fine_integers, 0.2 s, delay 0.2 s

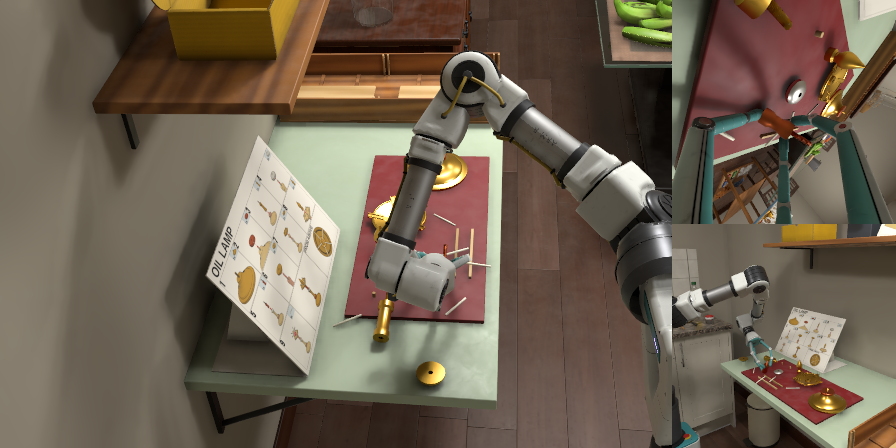R 389 -420 873, -11 -78 -61, -9 -60 79, 41, tips 0 -42 201, 17 9 200, -17 9 200. Base. Camera 384 891 2134, 12 -75 -65, -99 -8 -10
38888,-42046,87261,22237,-1612,-789,4087,0,-4165,20069,1663,923,20005,-1742,949,20023,0,0,0

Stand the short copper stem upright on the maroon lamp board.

39078,-40367,87021,21977,-1601,-795,2587,0,-3488,20054,670,385,19771,-594,416,19690,13,-24,6
